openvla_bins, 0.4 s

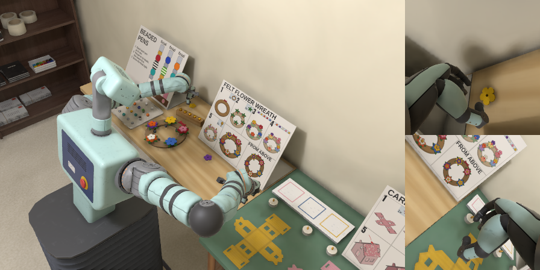R 175 230 1459, 1 74 67, 70 -48 53, 21, tips 13 16 91, 14 63 91, 5 37 62. L -58 -175 2017, 1 73 69, -28 66 -70, 24, tips 14 -14 91, 13 -65 91, 5 -37 62. Base. Camera 1253, 0 -75 -66

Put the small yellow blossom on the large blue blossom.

128 128 128 128 128 128 66 128 128 128 128 128 128 128 128 128 129 136 144 129 105 108 77 128 128 128 128 128 128 128 128 128 128 128 128
